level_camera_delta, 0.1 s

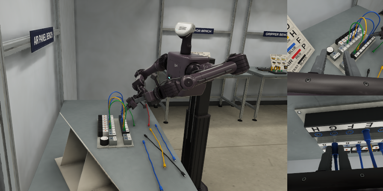R -122 654 1666, -69 72 -10, 17 2 -99, 12. L 0 396 1193, -69 47 54, 61 0 79, 33. Base. Camera 742, 2 30 95, 100 -5 0

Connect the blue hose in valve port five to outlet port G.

R498501499500500500488 L499500500 B500500500
